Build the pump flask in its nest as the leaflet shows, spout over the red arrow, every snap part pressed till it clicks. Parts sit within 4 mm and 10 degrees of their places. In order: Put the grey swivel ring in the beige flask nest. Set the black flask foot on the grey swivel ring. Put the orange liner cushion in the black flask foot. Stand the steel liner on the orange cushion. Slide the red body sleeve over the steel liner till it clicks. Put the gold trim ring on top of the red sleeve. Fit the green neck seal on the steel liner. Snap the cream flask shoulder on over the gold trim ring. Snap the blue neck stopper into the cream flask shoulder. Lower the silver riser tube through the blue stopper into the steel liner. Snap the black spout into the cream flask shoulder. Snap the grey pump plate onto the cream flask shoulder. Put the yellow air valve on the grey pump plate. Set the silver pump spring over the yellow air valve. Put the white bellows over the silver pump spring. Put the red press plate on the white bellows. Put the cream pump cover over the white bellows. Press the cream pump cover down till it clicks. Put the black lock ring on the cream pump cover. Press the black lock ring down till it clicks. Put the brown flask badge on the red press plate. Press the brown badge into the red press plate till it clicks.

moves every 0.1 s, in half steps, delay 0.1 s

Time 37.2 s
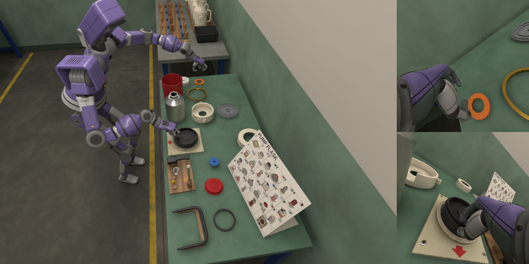C548 R463768482524597497596475488002t516538624i524555626m507555625r490543556e362732447 L503754637500600500401500486023t516480606i517426607m506457574r490459566e407689646

R500510500
R500510500
R500508500
hold
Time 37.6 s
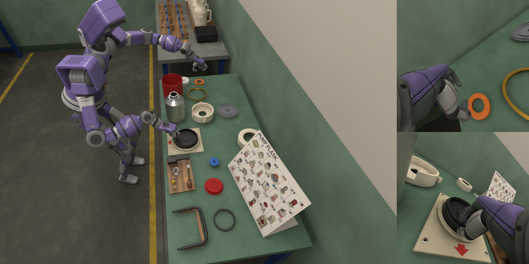C548 R463770481524597497596475488002t516538624i524555626m507555625r490543556e362732448 L503754637500600500401500486023t516480606i517426607m506457574r490459566e407689646

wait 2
Rt501509497i499495498m499494497
Rt500499500i500499500m500499500
Ri500501500m500501500
Rt500499500i500502500m500502500
Rt500499500i500502500m500503500
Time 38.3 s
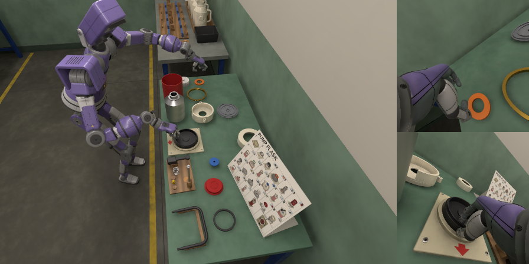C548 R463770482525597497596475488006t516535624i524556626m507556626r490543556e362732448 L503754637500600500401500486023t516480606i517426607m506457574r490459566e407689646

Rt500498500i500503500m500503500
Rt500494500i500506500m500506500r500499504
Rt500495500r500498506
Rt500498500r500497507
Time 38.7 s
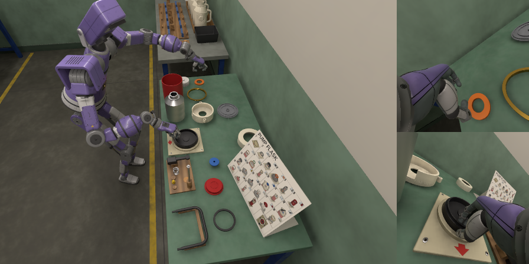C548 R463770482525597497596475488015t515531624i524561626m507561626r490542558e362732448 L503754637500600500401500486023t516480606i517426607m506457574r490459566e407689646

Rr500499505
Rm499500499r500500504
hold
hold
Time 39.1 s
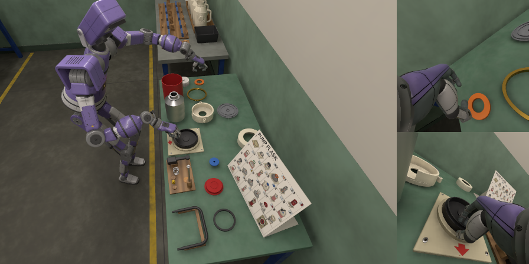C548 R463770482525597497596475488017t515531624i524563626m506563625r490540565e362732448 L503754637500600500401500486023t516480606i517426607m506457574r490459566e407689646

hold
Lt500500501i500499502m500500501
Lt501505509i500493511m499499512
Lt501515516i501481517m499490532
Lt499526515i504474513m499462546
Lt499526507i507479505m501441536
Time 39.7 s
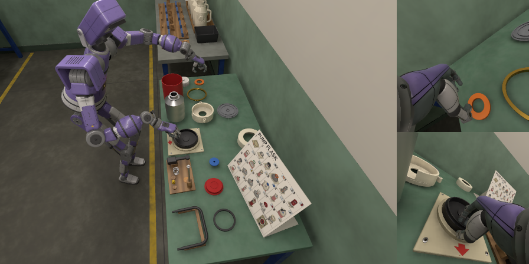C548 R463770482525597497596475488017t515531624i524563626m506563625r490541566e362732448 L503754637500600500401500486056t517495623i518405625m505445609r490459566e407689646

Lt499516500i504492500m501449516
Lt499507498i503497499
hold
hold
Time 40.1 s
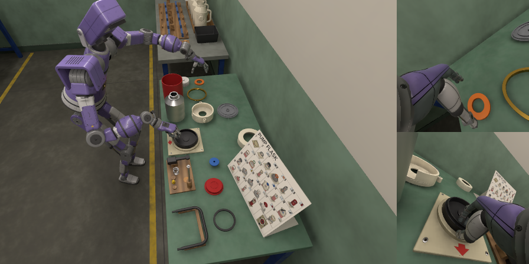C548 R463770482525597497596475488017t515531624i524563626m506563625r490541566e362732448 L503754637500600500401500486096t516511623i523399626m506395625r490459566e407689646

R500480500 L502518499t500496502i501500500m500504500
R499460498 L502540499501498502500t500496502i501499500
R498446494500502504500 L498560501
R499438487502506511500 L498566504499500498500i500499499
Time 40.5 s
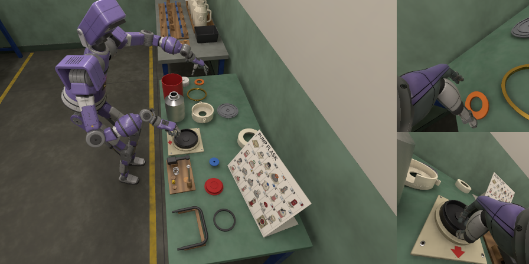C548 R463764481524597497596476488017t515531624i524563626m506563625r490541566e362732447 L503760636499600500401499485096t515509624i524399626m506398625r490459566e408690645

R493428467505508518500e536474468 L498560504501502497500
R484424449504510526500e538462455 L500542500501502497500
R479424433504508526500 L500522500
R476430425504502521500 L500506500
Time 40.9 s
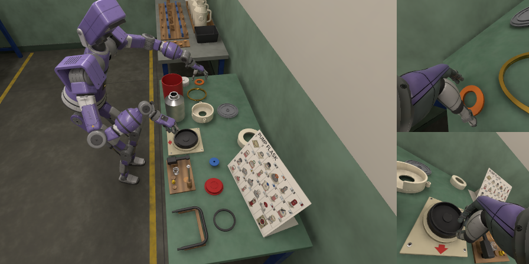C548 R460749473510599499598490481017t515531624i524563626m506563625r490541566e369726440 L503771637500600500401500486094t515508624i524399625m506398625r490459566e409696642

R475434419504498517500
R474438417502494515500
R473444413502490511500
R473450413500486504500
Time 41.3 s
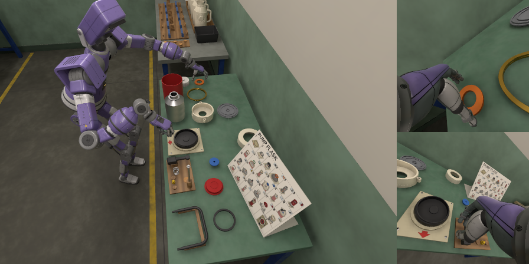C548 R454734455498600501599502484017t515531624i524563626m506563625r490541566e369715428 L503772637500600500401500486095t515508624i524399625m506398625r490459566e409696641

R469454411500480500500
R470458412501476497500e443448465
R476468428500478496500e455468481
R483478447500484496500
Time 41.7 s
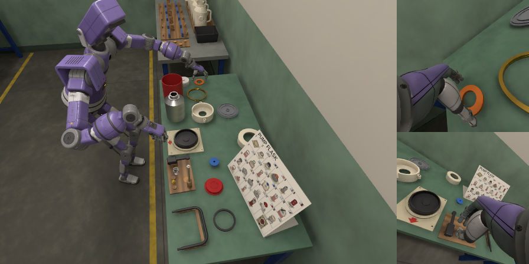C548 R448725436499600501600501499017t515531624i524563626m506563625r490541566e358703418 L502772637501600500401501486095t515508624i524399625m506398625r490459566e409696641

R491488470498490497500
R496496490
hold
hold
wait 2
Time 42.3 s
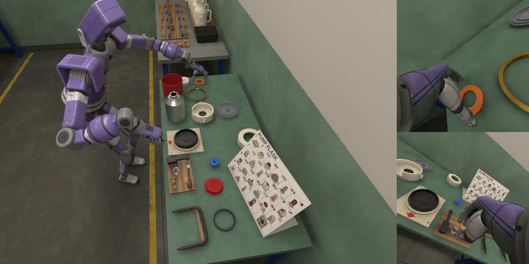C548 R446723431501600500600499506017t515531624i524563626m506563625r490541566e353701417 L503772637500600500401500486095t515508624i524399625m506398625r490459566e409696641

L499510498
L499520498
L499526498
L499526498
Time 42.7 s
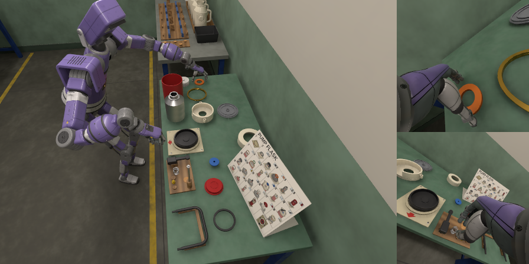C548 R446723431501600500600499506017t515531624i524563626m506563625r490541566e353701417 L502774637500600500401500486095t515508624i524399625m506398625r490459566e409697641

L499516498
L500504500501498502500
hold
L500500500500500500500t500497500i500504500m500503500
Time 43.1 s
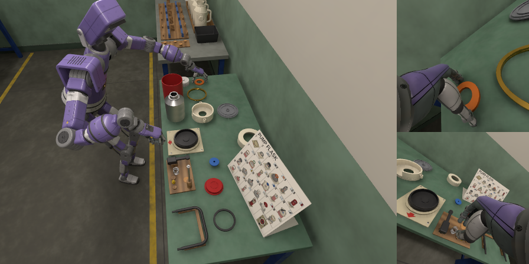C548 R446723431501600500600499506017t515531624i524563626m506563625r490541566e353701417 L502777636500600500401500486095t515508624i524399625m506398625r490459566e410699639

Lt500495500i500506500m500505500
Li500506500m500505500
Lt500496500i500506500m500505500
Lt500495500i500506500m500505500
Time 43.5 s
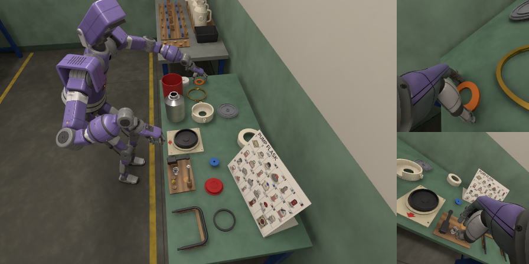C548 R446723431501600500600499506017t515531624i524563626m506563625r490541566e353701417 L502777637500600500401500486084t515503624i524405625m506403625r490459566e410699639

Lt500495500i500506500m500505500
Lt500495500i500506500m501505500
Lt500501500i500501500m501505500
Lm500505500
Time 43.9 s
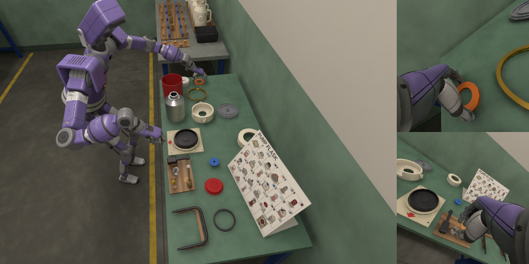C548 R446723431501600500600499506017t515531624i524563626m506563625r490541566e353701417 L502777637500600500401500486075t515500624i524410625m506409625r490459566e410699639

Lt500496500i500503500m500501500
Lt500488501i500506501m500502500r500500499
Lt500483501i499508501m500504500r500500497
Lt500483500i499509500m500506499
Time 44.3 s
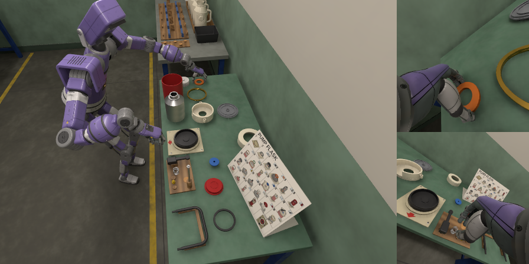C548 R446723431501600500600499506017t515531624i524563626m506563625r490541566e353701417 L502777637500600500401500486073t515499624i524411625m506410625r490459565e410699639

Lt501484500m500507499r500500497
Lr500500497
L502496499
L503478493500502500500r500500497e503484508
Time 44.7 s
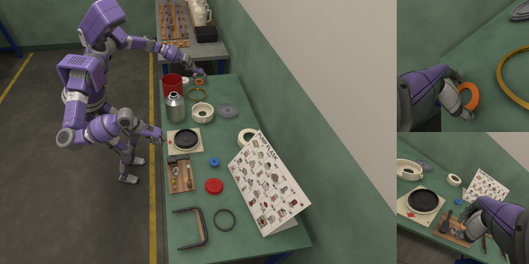C548 R446723431501600500600499506017t515531624i524563626m506563625r490541566e353701417 L502777636500600500401500486072t515498624i524411625m506411625r490459561e410699639

L504460483500504500500
L510452456500506500500r500499497
L515454422498510501500
L514460406500512500500
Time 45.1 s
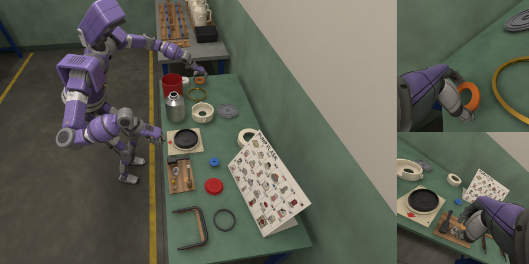C548 R446723431501600500600499506017t515531624i524563626m506563625r490541566e353701417 L504769629500600500401500490072t515498624i524411625m506411625r490459558e410696641

L511464401500512500500r500499498
L507470396500512500500
L505474400500512500500
L502476395500512500500e528504473
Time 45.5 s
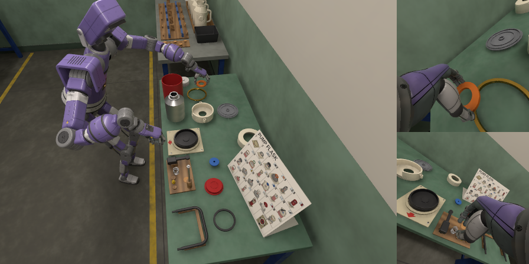C548 R446723431501600500600499505017t515531624i524563626m506563625r490541566e353701417 L506762608500600500400500499072t515498624i524411625m506411625r490457556e414696637

L500478391498510501500e530504469
L496482396498508501500
L493482396500508500500
L489484393500508500500
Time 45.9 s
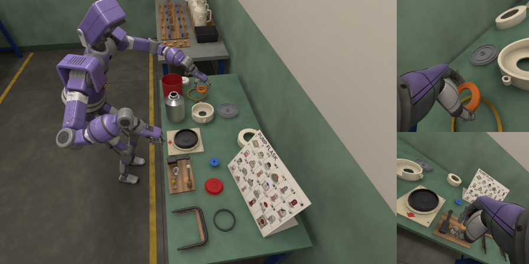C548 R446723431501600500600499506017t515531624i524563626m506563625r490541566e353701417 L506756581500600500400500507072t515498624i524411625m506411625r490457555e422699628

L487486394500508500500
L485488394500506500500
L482488393500506500500e528508444
L482490393500506500500e528506440
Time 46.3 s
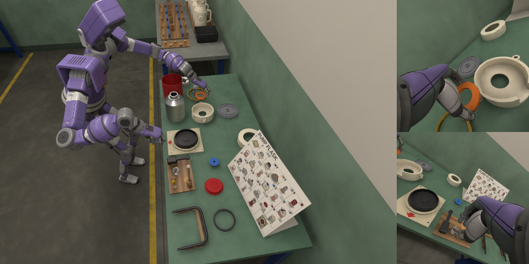C548 R446723431501600500600499505017t515531624i524563626m506563625r490541566e353701417 L504754561500600500401500511072t515498624i524411625m506411625r490457555e426702620

L480490394500504500500e525508435
L477494394500504500500e523512431
L475494393e520510428
L474496396500502500500
